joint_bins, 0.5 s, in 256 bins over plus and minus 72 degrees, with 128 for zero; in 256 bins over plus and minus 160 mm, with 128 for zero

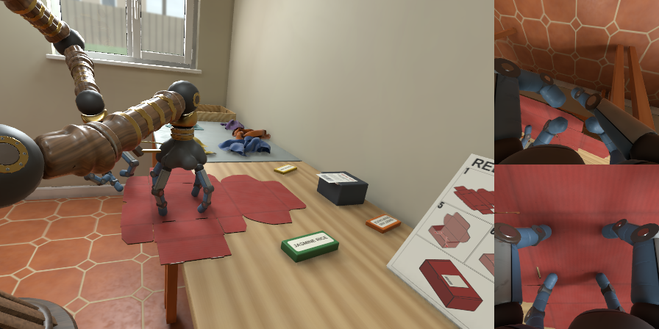R joints 31 33 -75 98 32 -104 5, 594 -33 20, 0 0 -100, 71 71 0, 119, tips 0 -70 179, 70 -1 178, 0 69 178, -69 -1 178. L joints 72 69 -142 128 22 -48 45, 423 177 -22, 28 -31 -91, -71 57 -42, 14, tips 0 0 179, 34 0 132, 0 -34 132, -34 0 132. Torso joints 406. Base. Camera 495 -756 380, 35 88 -31, 94 -34 10

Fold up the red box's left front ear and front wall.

128 128 128 128 128 128 128 160 128 128 128 127 128 128 127 130 129 128 128 129 125 128 131 125 132 129 127 19 128 128 128 128 128 128 128 128 128 128 128 128 128 128 128 128
